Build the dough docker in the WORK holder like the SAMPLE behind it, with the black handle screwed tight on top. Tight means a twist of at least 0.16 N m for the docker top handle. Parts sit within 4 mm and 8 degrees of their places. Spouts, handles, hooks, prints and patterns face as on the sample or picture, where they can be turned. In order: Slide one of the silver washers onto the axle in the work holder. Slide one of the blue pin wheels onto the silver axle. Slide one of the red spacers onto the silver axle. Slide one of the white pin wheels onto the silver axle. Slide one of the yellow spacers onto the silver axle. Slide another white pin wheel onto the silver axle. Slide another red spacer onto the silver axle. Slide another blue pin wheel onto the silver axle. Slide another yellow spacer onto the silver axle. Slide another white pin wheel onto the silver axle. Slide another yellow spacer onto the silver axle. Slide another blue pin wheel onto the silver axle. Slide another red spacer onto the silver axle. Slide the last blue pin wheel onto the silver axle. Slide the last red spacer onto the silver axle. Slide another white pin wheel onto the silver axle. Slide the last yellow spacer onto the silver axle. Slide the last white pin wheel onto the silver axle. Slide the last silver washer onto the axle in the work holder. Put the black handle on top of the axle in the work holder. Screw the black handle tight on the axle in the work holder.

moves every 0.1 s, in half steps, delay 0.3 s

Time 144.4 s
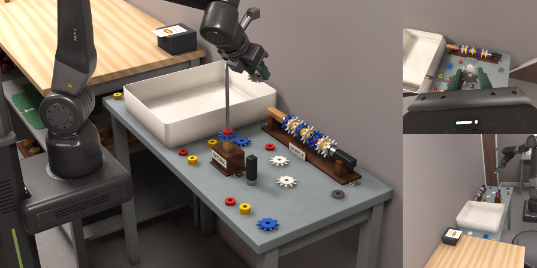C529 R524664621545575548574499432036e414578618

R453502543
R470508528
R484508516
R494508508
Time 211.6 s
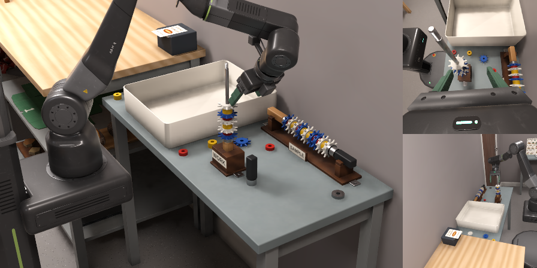C529 R522692636463579549580500560080e464597621

R470542586492488492500
R451546576494488491500
R437552563494490493500
R430556550495490495500
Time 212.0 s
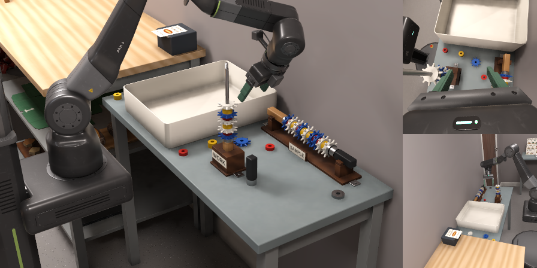C529 R521701658463585537571500570080e465599632

R425564537497490497500
R426568527499492496500
R439574513500494498500
R455576503500496498500
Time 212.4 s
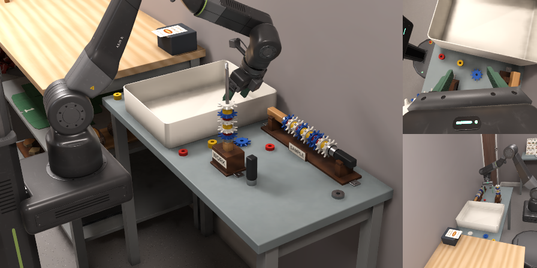C529 R506714668464588531566500575080e461597641

R475576500
R491570498
R498552499
R498532499
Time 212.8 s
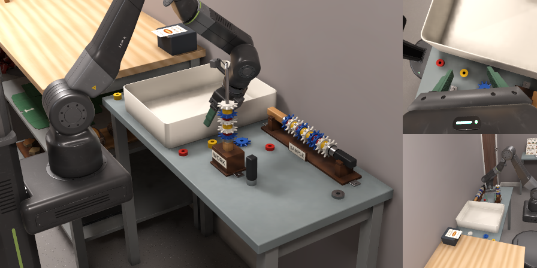C529 R498731670464588530564500577080e465601645

R498516500
R500508500
R500504500
hold
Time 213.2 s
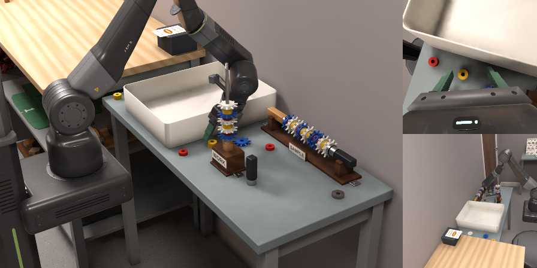C529 R498738670464588530564500577080e470606647

hold
hold
R495516495500500500490
R492530494
R493528496
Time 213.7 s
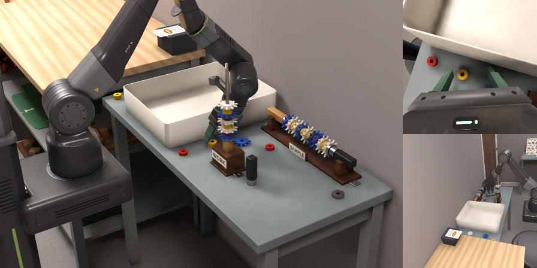C529 R498739670464588530564499577080e470607648

R496516499
R500506500
R500500500
hold
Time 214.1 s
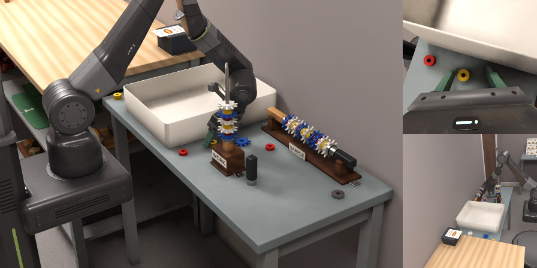C529 R497744669464588530564500577070e473610649

R498498499500500500460
R498500499500500500460
R498500500500500500470
hold
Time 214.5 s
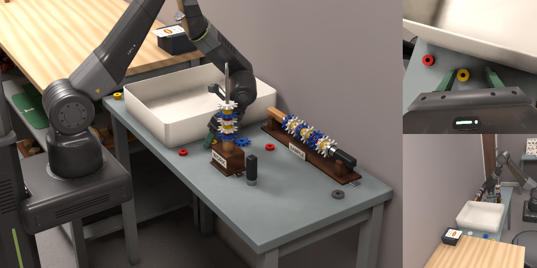C529 R497744669464588530564500577050e474610649

hold
hold
R500498498
R500498498500500500490
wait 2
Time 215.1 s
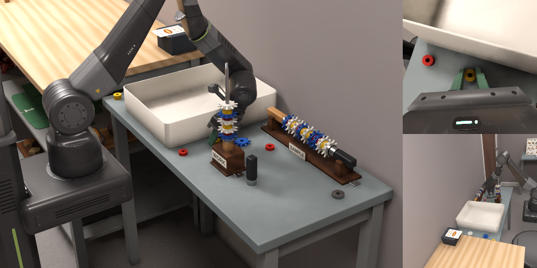C529 R497744669464588530564500577026e474610649

R505476505500498500500
R515450509
R519426512500496498500
R521412511
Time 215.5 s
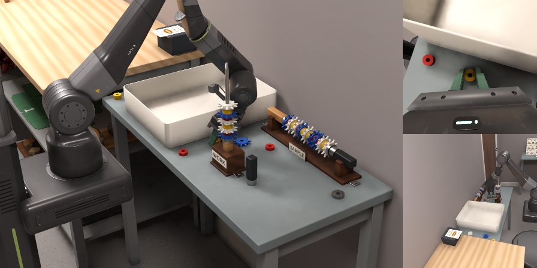C529 R498743669464588530563500577026e473609648

R518404508500496500500
R511402501
R505400497500498500500
R502398493500498500500
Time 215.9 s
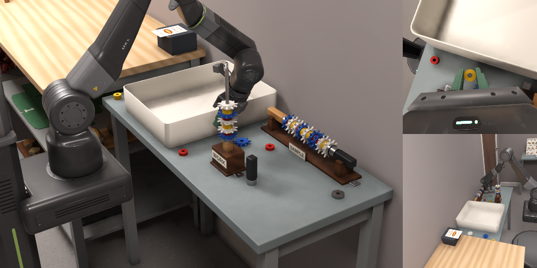C529 R502724671464589529561500579026e464601645

R501400487
R498402482
R496402476
R495402472500498500500
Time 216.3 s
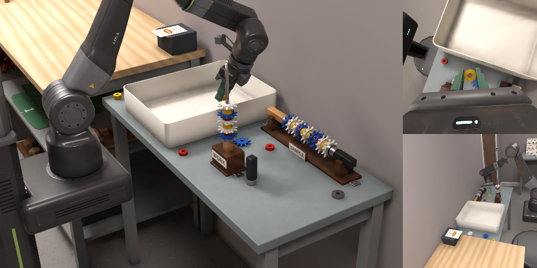C529 R504702670463589528560500580026e453592640

R494404468
R495408462
R494414452500500502500
R496418443
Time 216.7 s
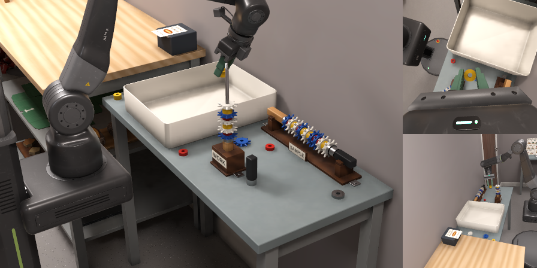C529 R503678663463589528560499580026e442586634

R500430432
R503448423
R508474426
R513498437
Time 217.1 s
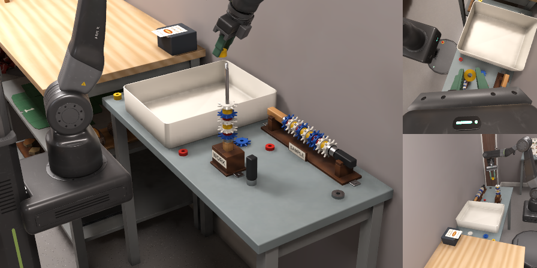C529 R503661649463588528560499580026e435583628

R510512456
R506514476
R502512491
R500508498
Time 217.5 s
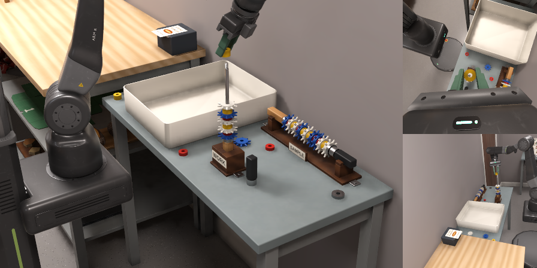C529 R505661637462588528560500580026e437583624

hold
hold
hold
R496500501
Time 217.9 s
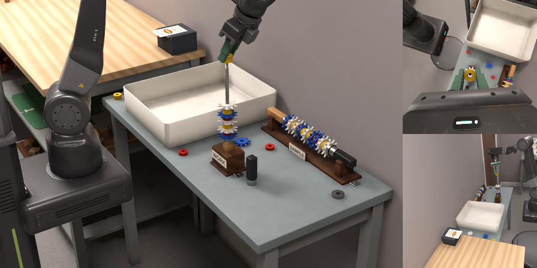C529 R505663636463588528560500580026e438584624

R494502501
R494504501
R496508501
R498510500
R498510500
R498510500
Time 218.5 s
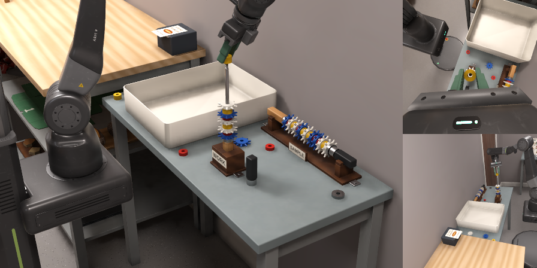C529 R505664637463588528560500580026e438584624

R498510499
R498510499
R498510500
R498508500
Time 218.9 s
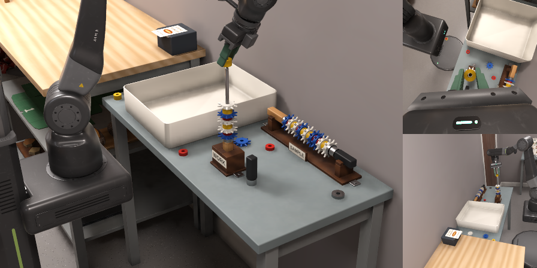C529 R505666637463588528560500580026e439584624

hold
hold
hold
R498520500
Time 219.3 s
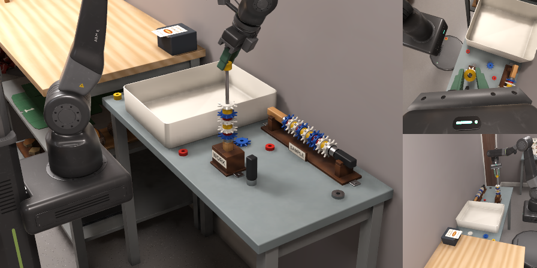C529 R505668637463588528560500580026e439584624

R498546500
R498568500
R498580500
R498576500
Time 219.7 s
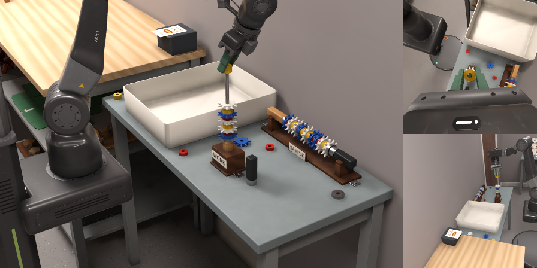C529 R505673637462588528560500580026e441585625

R498562500
R498540499
R498524499
R498512500
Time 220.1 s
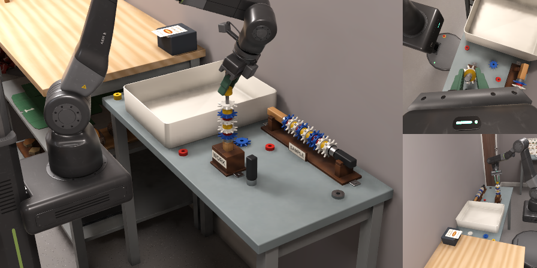C529 R505690637462588528560500580026e448588626

R498506500500498500516
hold
hold
hold
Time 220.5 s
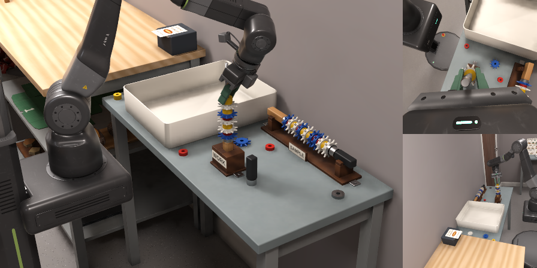C529 R505694637462588528559500581026e450589626

hold
hold
hold
hold
hold
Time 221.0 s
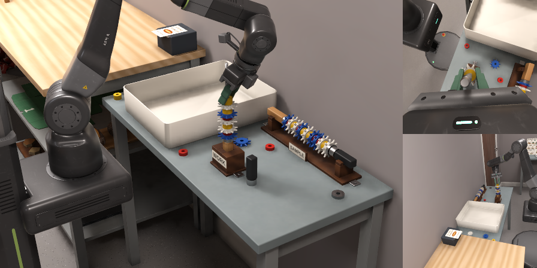C529 R505693636462588528559500581042e450589626

hold
R521494493500496500530
R544490485500488500500
R564504492500476500500
R570524509500468498500
R558546535500466498500
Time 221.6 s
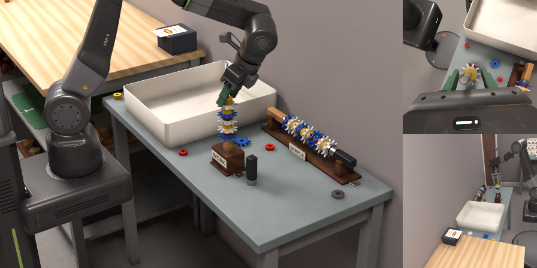C529 R508693635462588527557500582072e454591626

R536560553500468498500
R514570565500470498500
R500574566500470498500
R487576565500470500500
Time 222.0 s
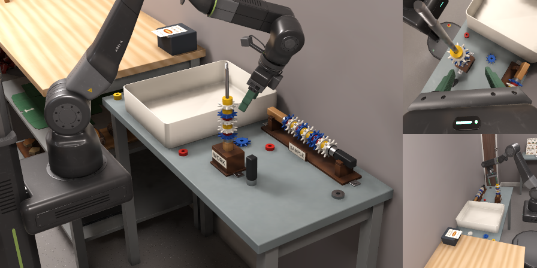C529 R523702641456589516533500594072e469601633

R481576563500470500500
R478578559500468500500
R479578555500468500500
R481570546500470500500
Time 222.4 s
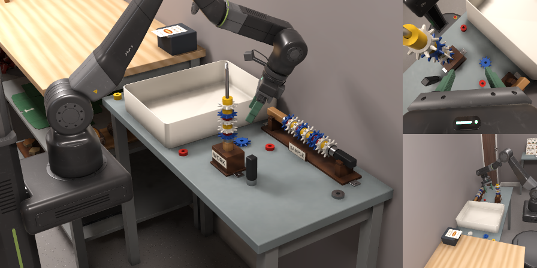C529 R522719655454588505511500599072e475610644

R482560535500474500500
R487544522502482500500
R492528510502490500500
R497514503
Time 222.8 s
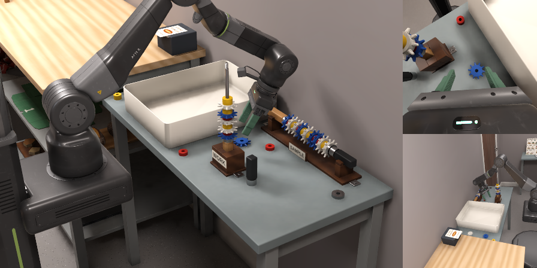C529 R518733665453588495490500599072e479619656

R498508500500498500500
R498504500
R498500500
hold
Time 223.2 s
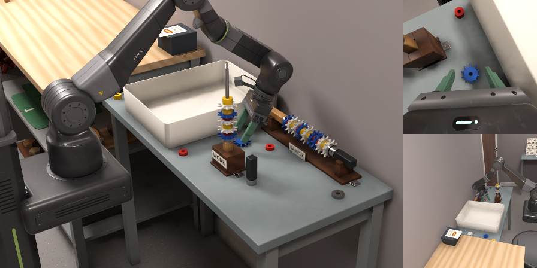C529 R517739667453588492483500598072e480621658

hold
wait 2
R498510500
R498522500500498498500
R498520500
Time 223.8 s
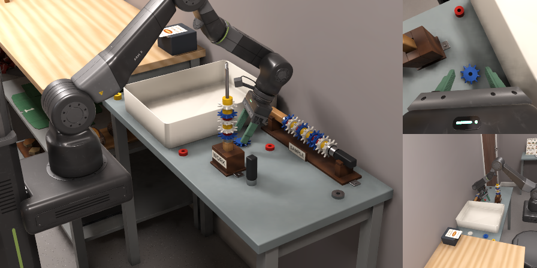C529 R517739667453588492482500598072e480622658

R498510500500500500500
R498504499
hold
R498500499500500500460
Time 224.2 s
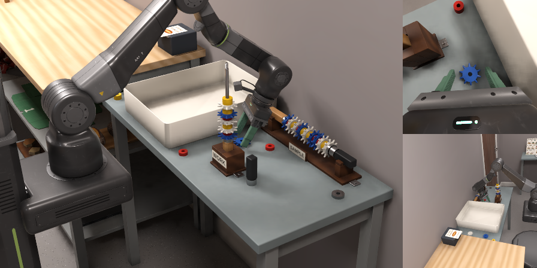C529 R517743668454588491482500598072e481624659

R498498500500500500460
R498498500500500500460
hold
hold
R500500498500500500474
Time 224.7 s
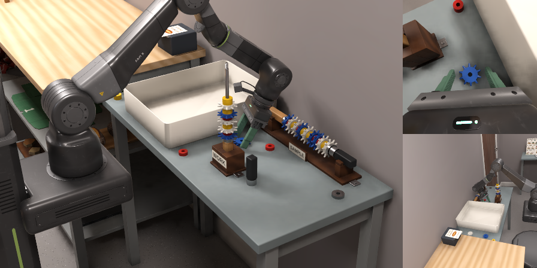C529 R517744668454588491482500598072e481624659

hold
hold
hold
R498500500500500500490
hold
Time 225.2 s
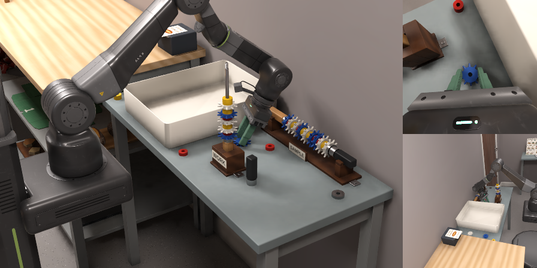C529 R517744667454588491482500598036e481624659

hold
R498480499500494500500
R498458499500486500500
R498432499500476498500
R498414499500468498500
R497400497500464500500
R495396495500464500500
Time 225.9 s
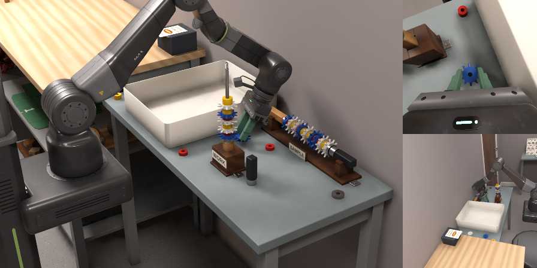C529 R517735667455588487472500596036e477619659

R496394493500466500500
R496394491500466500500
R495394487500466500500
R492396484500466500500
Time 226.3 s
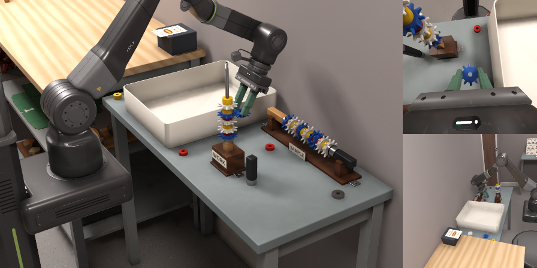C529 R516710666462589474444500583036e467608657

R491398480500464500500
R490398476500464500500
R490400468500464500500
R488406462500464500500
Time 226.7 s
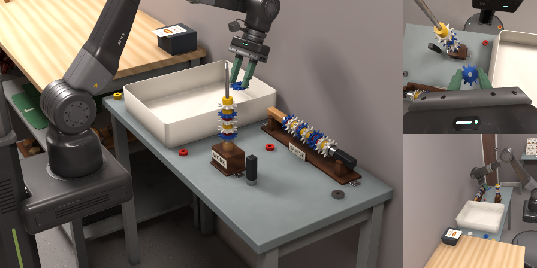C529 R515687662470589465424500565036e455598653

R487414456498464500500
R485422450498464500500
R484436442498464500500
R479452433498464500500
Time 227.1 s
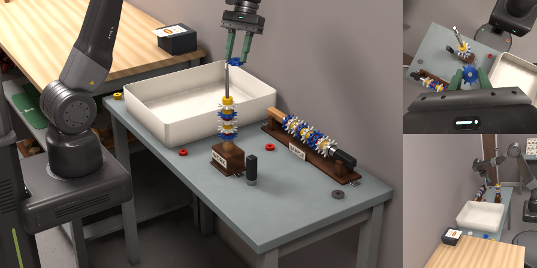C529 R513669655480589459410500545036e443589646

R478476429498468500500
R481496433500476498500
R486510452500484498500
R491514473498490500500
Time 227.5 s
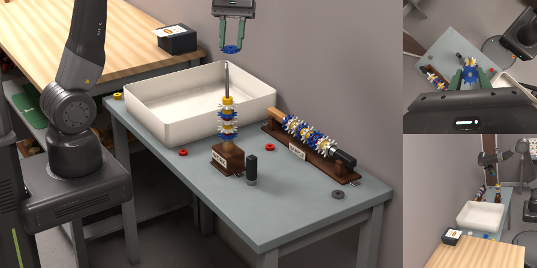C529 R508659641491589455402500519036e431583637

R497512486
R499508494
R498504499
hold
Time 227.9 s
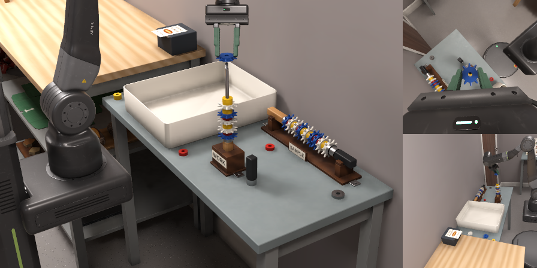C529 R506662634495588453401500511036e427581633

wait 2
R500500500
R500504500
R498508499
R498508499
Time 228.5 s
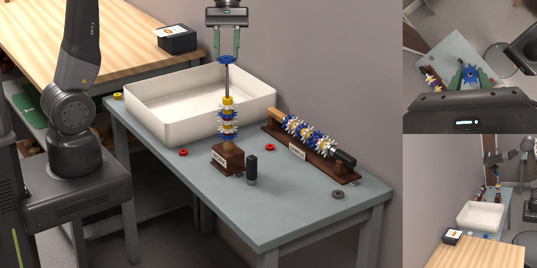C529 R506662634495588453401500511036e427581634

R498508499
R498510500
R498512500
R500510500
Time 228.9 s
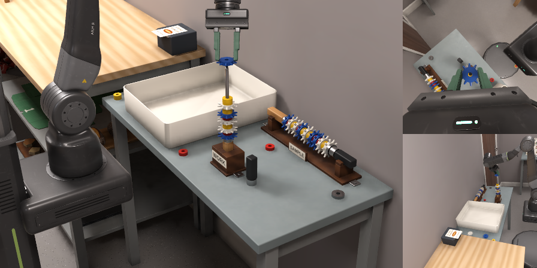C529 R506664634495588453401500511036e428581634

R500510498
R498510499
hold
hold
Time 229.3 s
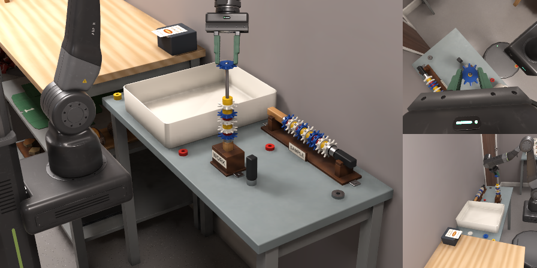C529 R507666634495588453401500511036e429582634

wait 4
R498498499
hold
hold
hold
R500526498
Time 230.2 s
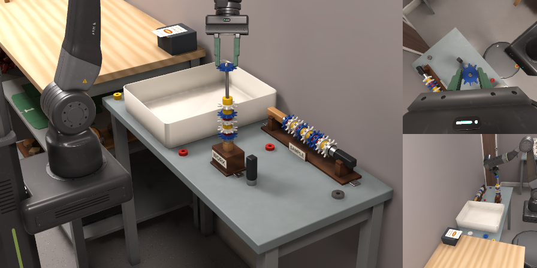C529 R506667634495588453401500511036e428582634

R500556498
R500576500
R498580500
R498560500
R498536500
